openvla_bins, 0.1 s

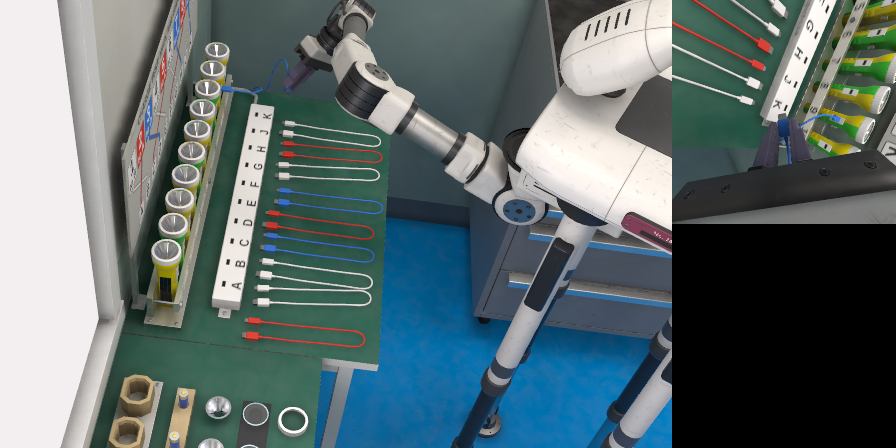R -103 -323 2113, -67 63 39, -52 -3 -85, 15. Base. Camera 2285, 12 -65 -75

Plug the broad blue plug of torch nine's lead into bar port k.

119 132 127 161 110 124 0 128 128 128
